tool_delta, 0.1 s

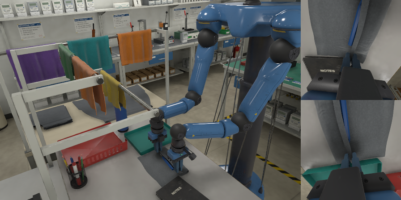R 4 800 979, 0 100 1, -86 1 -51, 12. L 97 800 821, 0 100 0, 86 -1 52, 10. Base. Camera 834, -2 45 89, 100 5 0

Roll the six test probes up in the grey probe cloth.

R500505499500500500509 L500494499500500500510
